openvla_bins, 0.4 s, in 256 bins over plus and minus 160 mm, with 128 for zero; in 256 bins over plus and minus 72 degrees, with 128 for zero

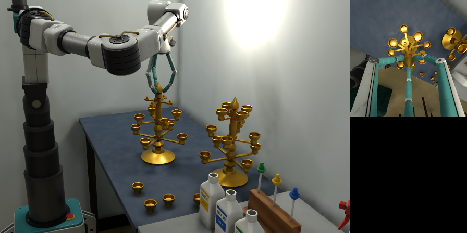R -63 -103 1477, -2 93 35, 38 34 -86, 27, tips 0 -20 199, 17 10 199, -17 11 199. Base. Camera 719, 2 -94 -35

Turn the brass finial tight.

128 128 128 126 208 158 17 128 127 128 128 128 128 128 128 128 128 128 128
